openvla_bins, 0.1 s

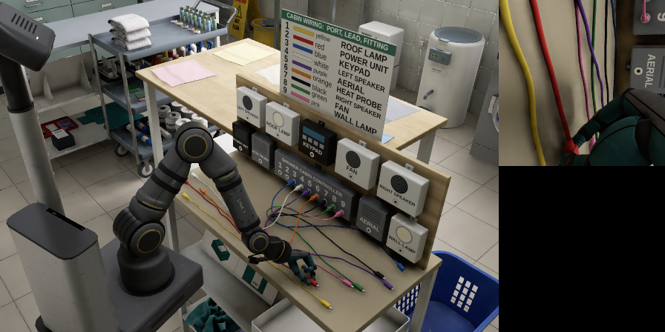R 171 319 1386, 46 88 5, 70 -40 59, 2, tips 13 29 104, 13 50 105, 5 36 56. Base. Camera 1054, -1 -83 -56

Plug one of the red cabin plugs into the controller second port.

128 122 116 128 118 121 0 128 128 128 128 128 128 128 128 128 128 128 128
